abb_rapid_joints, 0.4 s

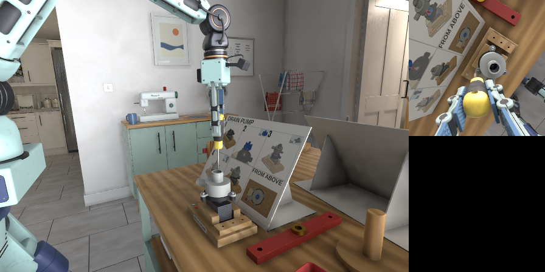R joints 18 33 14 83 -8 65 -142, 577 -86 268, 0 0 -100, -66 -75 0, 31. Torso joints 369. Base. Camera 287 -657 374, 39 90 -20, 91 -40 -4
MoveAbsJ [18.3,33.3,13.7,82.9,-8.1,64.7,-142.0], vmax, fine, tool0;
g_MoveTo 31.2;
Set_torso [369.3];
Set_base [0.0,0.0,0.0];

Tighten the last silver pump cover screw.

MoveAbsJ [20.6,34.2,17.4,83.3,-10.7,64.2,-158.0], vmax, fine, tool0;
g_MoveTo 22.3;
Set_base [0.0,0.1,0.0];
